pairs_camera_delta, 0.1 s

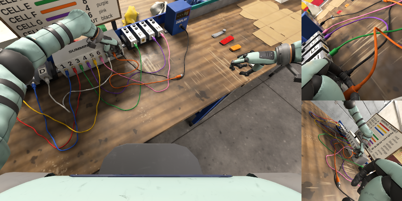R 321 -108 487, -28 36 89, -91 -38 -14, 14, tips 14 21 90, 14 58 91, 5 36 62. L -185 -228 662, -2 58 81, -84 43 -33, 2, tips 15 -28 90, 16 -47 92, 5 -38 52. Base. Head 0 57. Camera 527, 0 -45 -89

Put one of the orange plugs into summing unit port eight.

R: position x=+0 y=+0 z=+0 grip=+1 thumb thumb_x=+0 thumb_y=+0 thumb_z=+0 index index_x=+0 index_y=+0 index_z=+0 middle middle_x=+0 middle_y=+0 middle_z=-1 | L: position x=+0 y=+2 z=+2 rotation rx=-0.2 ry=-0.1 rz=+0.1 grip=-2 thumb thumb_x=+2 thumb_y=-15 thumb_z=-9 index index_x=+3 index_y=+15 index_z=-10 middle middle_x=+0 middle_y=+0 middle_z=+0 | base forward=+0 left=+0 turn_left=+0.0
